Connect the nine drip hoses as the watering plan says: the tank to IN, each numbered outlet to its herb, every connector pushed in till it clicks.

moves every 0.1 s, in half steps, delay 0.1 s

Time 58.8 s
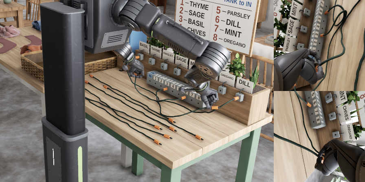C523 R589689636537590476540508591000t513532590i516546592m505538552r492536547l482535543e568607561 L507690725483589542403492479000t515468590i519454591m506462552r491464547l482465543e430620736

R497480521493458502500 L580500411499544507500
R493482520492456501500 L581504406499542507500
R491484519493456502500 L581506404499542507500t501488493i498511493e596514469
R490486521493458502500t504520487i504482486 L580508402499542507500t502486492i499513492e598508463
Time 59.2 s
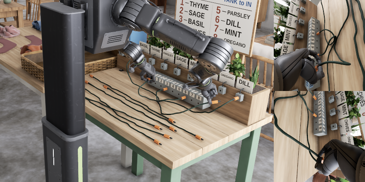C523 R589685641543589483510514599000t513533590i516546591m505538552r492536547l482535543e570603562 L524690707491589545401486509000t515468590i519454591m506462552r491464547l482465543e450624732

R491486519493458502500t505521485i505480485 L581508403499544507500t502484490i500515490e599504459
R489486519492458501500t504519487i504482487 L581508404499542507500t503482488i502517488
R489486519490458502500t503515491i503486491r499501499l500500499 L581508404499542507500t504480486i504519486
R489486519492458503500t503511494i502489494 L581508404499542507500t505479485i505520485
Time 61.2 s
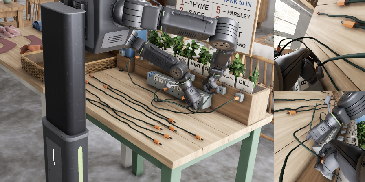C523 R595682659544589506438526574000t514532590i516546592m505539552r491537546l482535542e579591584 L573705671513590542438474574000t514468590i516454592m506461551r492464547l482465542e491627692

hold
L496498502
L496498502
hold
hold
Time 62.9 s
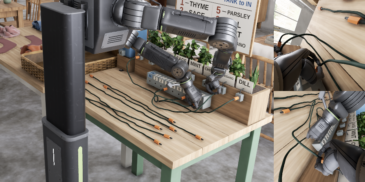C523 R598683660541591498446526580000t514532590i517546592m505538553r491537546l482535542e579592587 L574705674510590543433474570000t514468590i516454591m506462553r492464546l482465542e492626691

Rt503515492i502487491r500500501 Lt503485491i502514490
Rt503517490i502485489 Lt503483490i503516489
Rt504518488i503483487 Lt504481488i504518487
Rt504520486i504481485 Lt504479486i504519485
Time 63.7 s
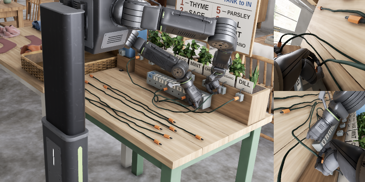C523 R598683661541591498444527578000t514532590i516546592m505538553r491536547l481535543e579592588 L575705674513589544434474571000t514468590i516454591m506462553r492464546l482465542e492626691

R505496512499486502500 L507500504509512489500
R508498512500490500500 L509500508
R509498514 L512500510503504497500
R514500515 L512500513
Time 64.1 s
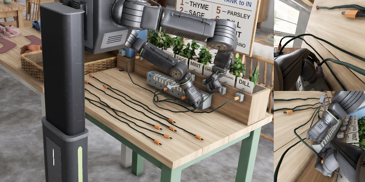C523 R598683662540592500439526574000t514533590i516546591m505538553r491536547l481535543e579594589 L576705674519586547437474573000t514468590i516454591m506462553r492464546l482465542e492627691

R517500517 L515500516
R518500519 L516500519
R518500519 L516500519
L512502513
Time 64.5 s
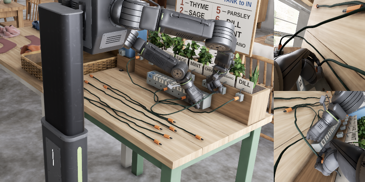C523 R600683663540592501438526574000t514533589i516546591m505538553r491536547l481535543e578595590 L577705675519586547437474573000t514468589i516454591m506462553r492464546l482465542e493626688

hold
hold
hold
R509500511t504521486i505480485 L506500508t504479486i504519486m500501500
R506500508t503515491i503486490m500500502r500499501l500500501 L499500504t502484491i502513491m500501502r500501501l500500501
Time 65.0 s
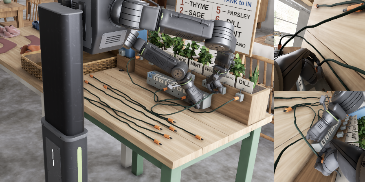C523 R600683663540592501438526574000t514532589i516546591m505538553r491536547l481535543e578595590 L577705675519586547437474573000t515468589i516454590m506462553r492464546l482465542e493626687

R503498505t501503498i500498498m500500505r500499503l501498504 L497500503t501497498i500502498m500500505r500501503l501501503
R502498504t500493501i499507500m500499509r500499504 L496500502t500506501i498493501m500501508r500502507l501502506
R499496504t500492502i499509501r500498506l500499503 L496498499t500508501i498491501r500501505l500501504
R494494500t499492501i499508501 L491494498t500508502i499491501m500502504
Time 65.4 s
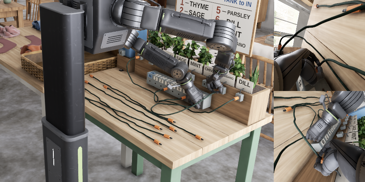C523 R600683663540591501438526574000t516531589i515548590m505537558r491535550l482534546e579594590 L577705675519586547437474573000t515469589i516452590m506463558r492465550l482466546e492626689

R485486493t499494501l500500501 L485484490t500504501i499496500m500500502r500500502l500500501
R478478483500500500500t499498500i499500500r500500502l501500501 L476474485t500501500i500500501l500500501
R467476474502504501500t500501500i500499500e502476473 L460460482500490497500t500499500i500501500r500500502l500500501
R461480466502508501500l500500501 L446446483500480497500i500501500l500500501
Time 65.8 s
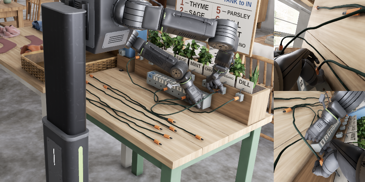C523 R599681663540592501438526574011t514522591i514556591m505536562r491534555l482534548e579593587 L576704674519586547437474573010t515476590i514444592m506464562r492466554l482467548e491627693

R452480458503512500500l500500501 L434432485500468494500e459506565
R441480452501514498500t500501500l500500501 L424426490500460494500
R434480445503518500500 L419436504501456493500l501500501
R431480443503522500500 L421454521501454493500
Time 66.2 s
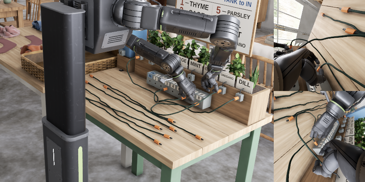C523 R591678655541591500443525578009t515524590i515555591m505536562r492534556l482533549e579587579 L565692671514586550425476562008t515475590i515445592m506463562r492466555l482467549e483628705

R440486448506526500500 L425474541500454494500
R452492458507530498500 L429488552500456494500
R467500471507530498500 L429496560501456496500
R476504479505530497500 L431500562501456496500
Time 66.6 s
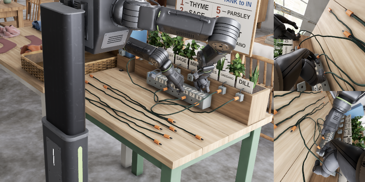C523 R580675645541591496459523588009t515524591i515555591m505536562r492534556l482534549e574589564 L549686678502586552409481536008t515475590i515445592m506463562r492466555l482467550e470633713

R482508484505530497500 L431500564502454494500e446510525
R483508486507530498500 L433500559501456493500e461492535
R488508487507528498500 L440500551500460494500e516426564
R488506490504526498500 L445500548500464497500e556380573
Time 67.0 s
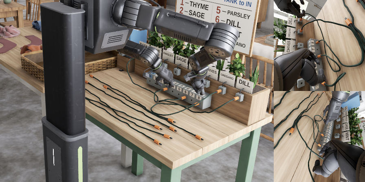C523 R577676642541591492474520595009t515524591i515555591m505536562r492534556l482534549e573592561 L539686688493586551402484513008t515475590i515445592m506463562r492466555l482467550e463634718

R489506491504524498500 L447500552501466498500e573360563
R488508490504524498500 L442502558501462498500e568366543
R486508485507528498500 L435500566500458497500e560378526
R483508483507530498500 L430496569501454496500e548392515
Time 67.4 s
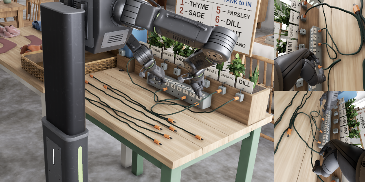C523 R575678640540591488490518598009t515524591i515555591m505536562r492534556l482534549e571594560 L529686696485586548401488492008t515475590i515445592m506463562r492466555l482467550e473612729

R482506484507530495500 L428496567501452496500e535408509
R483508486505530497500 L428496567501452496500e522428506
R485508487505532497500 L431498567501454496500e508442509
R486510485505532497500 L431498567501454496500e498454511
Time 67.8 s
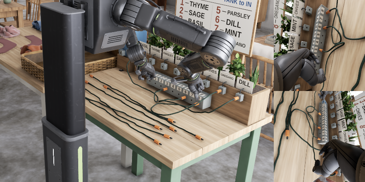C523 R573679637539591484509513599009t515524591i515555591m505536562r492534556l482534549e570598558 L516686707476587543407492464008t515475590i515445592m506463562r492466555l482467550e479595732

R486508485505530497500 L431498567501454496500e486466517
R485508487507530498500 L430498566501454496500e477474520
R483508486507530498500 L430498566501454496500e465482525
R483510486505530497500 L430498566500454494500e454488529
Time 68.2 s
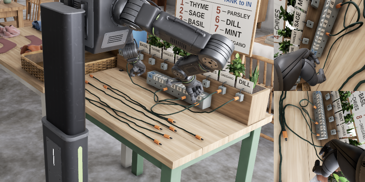C523 R571681634537591480528509595009t515524591i515555591m505536562r492534556l482534549e569601558 L504686719468588535420495440008t515475590i515445592m506463562r492466555l482467550e476589735

R485508484505530497500 L431498567500456494500e439494534
R486508485505532497500 L431500567500456494500
R486508485505532497500 L431500564500456494500
R486508485505530497500 L429498563500456494500
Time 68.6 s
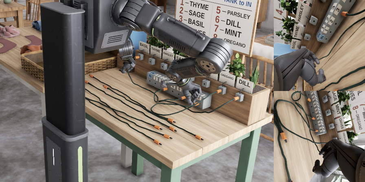C523 R568683631534591477547505588009t515524591i515555591m505536562r492534556l482534549e568605559 L492686731463590524440497420008t515475590i515445592m506463562r492466555l482467550e466587741

R488508487505528497500 L430498559502456494500
R489506488504524498500 L437496551502462494500
R491506489504518498500 L448498542503468497500
R495502493501512498500 L466498526501480498500
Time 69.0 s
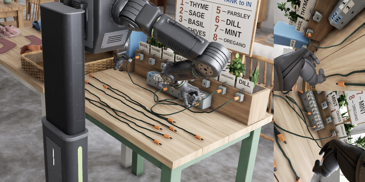C523 R566685629531592474562501579009t515524591i515555591m505536562r492534556l482534549e567608561 L479686741462591514464499407008t515475590i515445592m506463562r492466555l482467550e452586745

hold
hold
R498500499
hold
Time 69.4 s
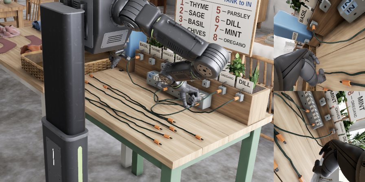C523 R566685628530592473566500575009t515524591i515555591m505536562r492534556l482534549e567609561 L475685745461591511472500404008t515475590i515445592m506463562r492466555l482467550e448586746

hold
hold
L500500497
R498500499
L501500498
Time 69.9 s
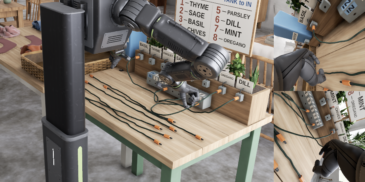C523 R566685628530592473566501575009t515524591i515555591m505536562r492534556l482534549e567610561 L475685745461591511472500404008t515475590i515445592m506463562r492466555l482467550e448586746

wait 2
L498498499
hold
B500505500
B500517499
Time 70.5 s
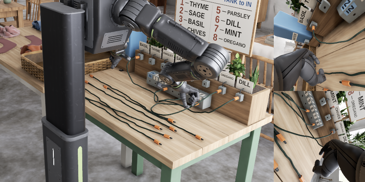C523 R566685628530592473566501575009t515524591i515555591m505536562r492534556l482534549e567610561 L476685744461591511472500404008t515475590i515445592m506463562r492466555l482467550e449586746

B500531497
B500543496
B500548497
B500547497
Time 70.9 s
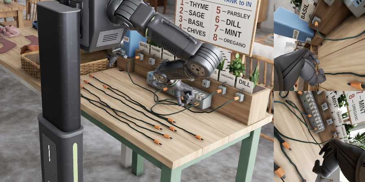C523 R558685636529592473566500575009t515524591i515555591m505536562r492534556l482534549e559610570 L469685753461591512471500404008t515475590i515445592m506463562r492466555l482467550e441586755

B500539497
R506502490 B500526498
hold
hold
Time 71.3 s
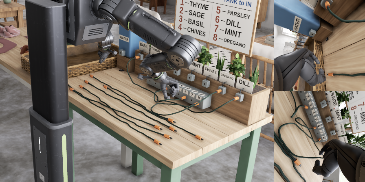C523 R546685650530591472567501574009t515524591i515555591m505536562r492534556l482534549e547609581 L458686767462592512470500404008t515475590i515445592m506463562r492466555l482467550e432586768

hold
hold
hold
hold
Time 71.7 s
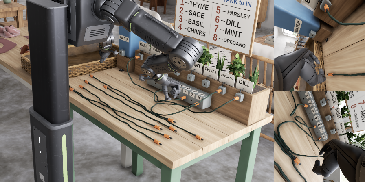C523 R548685647529592473567501574009t515524591i515555591m505536562r492534556l482534549e547609581 L459685765461591512470500404008t515475590i515445592m506463562r492466555l482467550e432586768

hold
hold
hold
R498516496 L488512505
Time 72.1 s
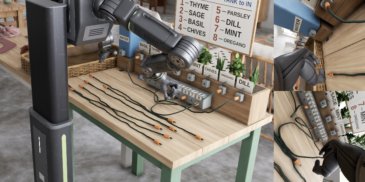C523 R547685648530592473567501574009t515524591i515555591m505536562r492534556l482534549e547609581 L458685766461591512470500404008t515475590i515445592m506463562r492466555l482467550e431586768

R494532498 L473528517
R492550501500498500500 L457546526500498500500
R493560499 L450556534e463540500
R491564498501498498500 L449562533500498500500e452550498
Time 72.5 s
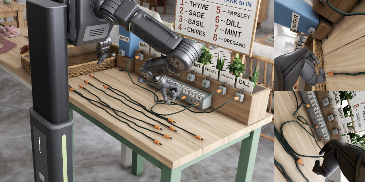C523 R547690648530592473567501574009t515524591i515555591m505536562r492534556l482534549e547612583 L455690769461591512471500404008t515475590i515445592m506463562r492466555l482467550e429589768

R493560496 L456560528e449552496
R493550496 L465550520e457550492
R494538498500498500500 L474538515e465540492
R497520497 L485522508e478524495
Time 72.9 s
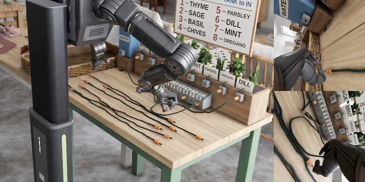C523 R545701648530591473566500575009t515524591i515555591m505536562r492534556l482534549e545618586 L447701774460591511472500404008t515475590i515445592m506463562r492466555l482467550e421598768

hold
R498502499 L498502499501500498500
hold
hold
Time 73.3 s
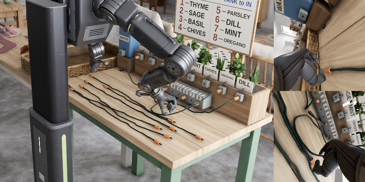C523 R545704648531591473566500576009t515524591i515555591m505536562r492534556l482534549e544619586 L445704776461591512472500404008t515475590i515445592m506463562r492466555l482467550e418601767

R498498499 L500498497500506500500
L500498494500516500500e486504498
L499498492500526500500e473506498
L499500489500532500500e463508498
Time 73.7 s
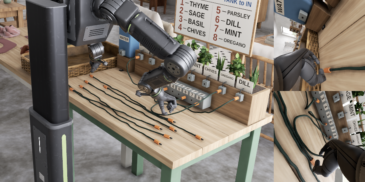C523 R545704648531591473566500576009t515524591i515555591m505536562r492534556l482534549e544619587 L446704775461591513468500405008t515475590i515445592m506463562r492466555l482467550e417601767

R497498500500502500500 L500500487498536499500e461508496
R498498499 L499500489500538500500e459506496
L501498490501538498500e457504495
R498500499 L501500490501538498500e458506494
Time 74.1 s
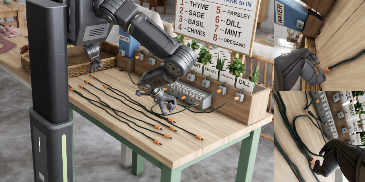C523 R545704648530591473566500575009t515524591i515555591m505536562r492534556l482534549e544619587 L446704774465591521449500414008t515475590i515445592m506463562r492466555l482467550e410602767

L501500490498536499500e458502494
L498500490498534499500e457502492
L499498492498528499500e467502493
R498498499 L498498493501520498500
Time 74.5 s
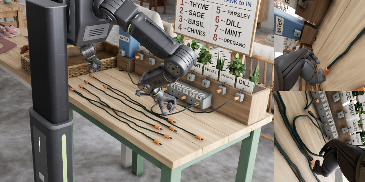C523 R545704648530591473566500575009t515524591i515555591m505536562r492534556l482534549e544619587 L446704772470591528430499428008t515475590i515445592m506463562r492466555l482467550e403603765

hold
L500500497500504500500
R498500499
hold
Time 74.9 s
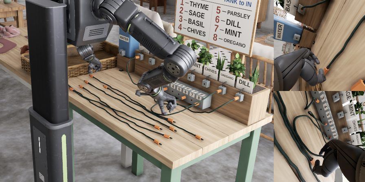C523 R545704648530591473566500575009t515524591i515555591m505536562r492534556l482534549e544619587 L446704772473591531424500435008t515475590i515445592m506463562r492466555l482467550e400603765

hold
R498510499i500499500l500499501 L498510499501502498500t500499500i500501500e495510496
R497522497501502498500t500505498i501494498m500500499r500500498l501499500 L497522500t500495498i501505498m500500499r500500499l500500499e498520493
R497530497t500501499i500499499m500500501r500500499l501500501 L497530500t500499499i500502499m499500500r500501500l500501500e499524492
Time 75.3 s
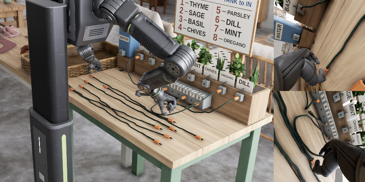C523 R545705648530591473566500575008t515525590i515554591m505536562r492534556l482533550e544620587 L446705772474591531424500435008t515475590i515446592m506463562r492466555l482467550e400603765

R498530499t501506498i501494498m500500499r500500499l500500499 L498528499500502500500t501495498i501505498m500500499r500500499l500500499e504522493
R502522501500504500500t500499501i500501501m500500501r500500501l500500501 L497522497t500502501i500500501m500500501r500500501l500500501
R502516501500508500500t500501500i500498500m500501500l500500499 L498514499t500498499i500504499m500500499r500500499l500500499
R502512501500508500500t499498501i499502501m500500501l500500501 L498510499t499502501i499498501m500500501r500500501l500500501
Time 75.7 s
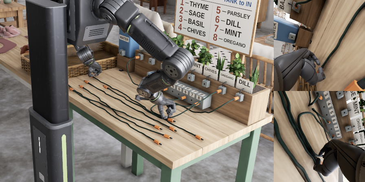C523 R545710648530591473568500573003t515528590i515551591m505536562r492534555l482533550e543623589 L446710772474591531423500436003t515472589i515450591m505464562r492466555l482467550e400608763

R502510501t500499501 L498510499
R500510500i500502501 L498510499
R500510500t500499501 L500508497t500501501
Ri500501501
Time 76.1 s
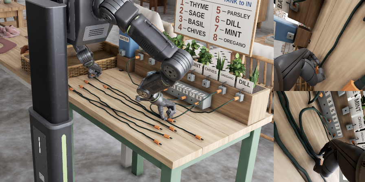C523 R545711649529591472570499571005t514527590i515553591m505536562r492534556l482533550e542624590 L446712772474591531423500436005t514473590i515448591m505464562r492466556l482467550e401609763

Rt501499501
hold
Rt501503501i500496501 Lt500495500i500504501
hold
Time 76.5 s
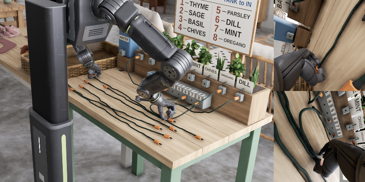C523 R545712649529591472570499571006t514526589i515553591m505536562r492534556l482533550e542624591 L446712772474591531423500436005t514473590i515448591m505464562r492466556l482467550e402609763

Rt501499501i500496501 Li501505500
R500508497t501502500i500498499l500500499 L498502499t501497500i501505500
Rt502504499i501496498m500500498r500500499 Lt501499498i501503498
Rr500500498l501500498 Lt502489493i502511493m500500498r500500498l500500498
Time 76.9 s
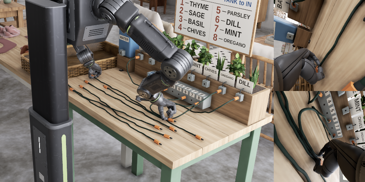C523 R545712649529591472570499571005t513526589i515551591m505536562r492534556l482533550e542624591 L446712772474591531423500436000t514469591i516452592m505464562r492466556l482467550e402609763

Rm500500498 Lt503481487i504518487m500500497
Lt503480486i504519486r500500497l501500498
Rt501503500m500500499r500500499 Lt503481487i503519487m500500497l501500498
Lt502485491i503515491r500500498
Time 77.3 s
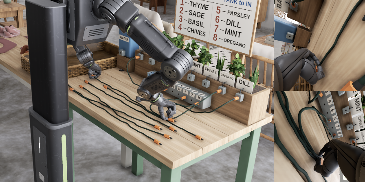C523 R545712649529591472570499571003t514528589i515550590m505536560r492534554l482533548e542624591 L446712772474591531423500436000t515467589i516453590m505463559r492466553l482467548e402610763

Lt501489494i502511494m500500497r500500498l500500498
Lt501489494i502511494r500500498l500500498
Lt502487493i503513493m500500497r500500498
Lt502485491i503515491r500500498l500500498
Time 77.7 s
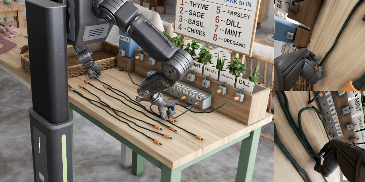C523 R545712649529591472570499571002t514529589i515550590m505536560r492534553l482533548e542624591 L446712772474591531423500436000t515468589i516453590m505463556r492466551l482467546e402609763

Lm500500498r500500498
Lm500499498r500499498l500499498
Lt503482489i504517489
Lt503481487i504518487
